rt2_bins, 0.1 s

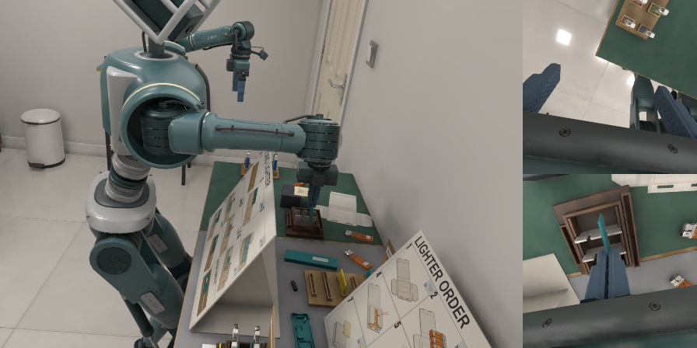R 471 -57 88, 0 0 -100, 98 -22 1, 1. L 298 366 281, 0 0 -100, 0 -100 0, 110. Base. Camera 49 -1046 708, 23 86 -46, 97 -20 11

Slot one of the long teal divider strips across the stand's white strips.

0 129 128 126 128 128 128 254 128 128 128 128 128 128 0 128 128 128
